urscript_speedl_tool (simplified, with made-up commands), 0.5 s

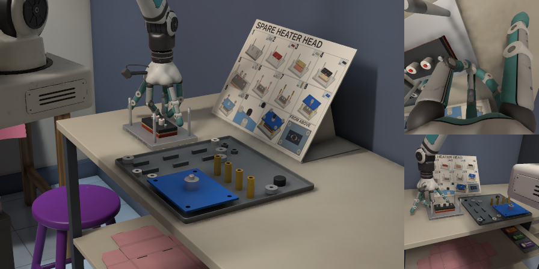R -104 613 1771, 0 100 0, 69 0 73, 17, tips 0 -17 146, 99 -32 141, 9 13 146, -10 13 146, -100 -33 140. Base. Camera 645, 0 36 93, 100 -1 0

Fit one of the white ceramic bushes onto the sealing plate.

speedl(in_tool([0.000, -0.001, 0.009, 0.00, 0.00, 0.00]), a=5)
rq_move(251)
set_thumb([0.000, -0.016, 0.007])
set_index([-0.002, 0.002, 0.001])
set_middle([0.008, 0.011, 0.006])
set_ring([-0.010, 0.014, 0.008])
set_little([0.000, 0.000, 0.000])
set_base([0.000, 0.000, 0.000])
